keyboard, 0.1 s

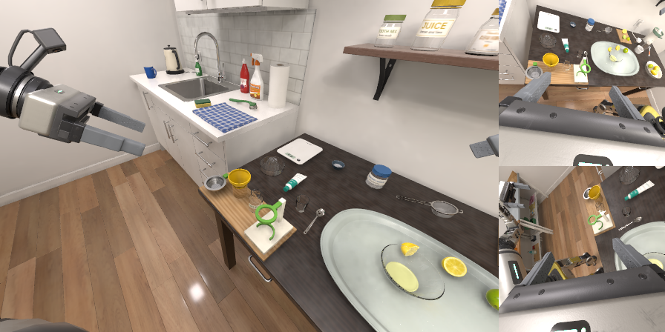R 286 113 176, -66 68 33, 71 43 56, 110. L -206 163 290, 74 61 29, 45 -13 -89, 110. Base. Head 17 39. Camera 584, 0 63 78, 100 0 0

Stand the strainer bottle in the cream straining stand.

B 0 0 -2.9
